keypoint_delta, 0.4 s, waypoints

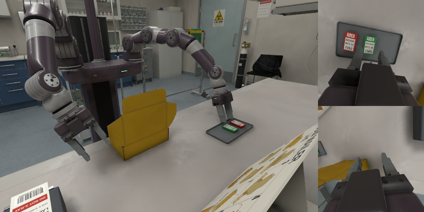R -197 306 407, 46 89 -1, -76 38 -52, 60. L 316 368 704, 23 93 -30, -80 0 -60, 47. Base. Camera 428, -1 39 92, 100 3 0

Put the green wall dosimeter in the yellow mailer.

R501500499499500502499500502 L506511496491503499506502510
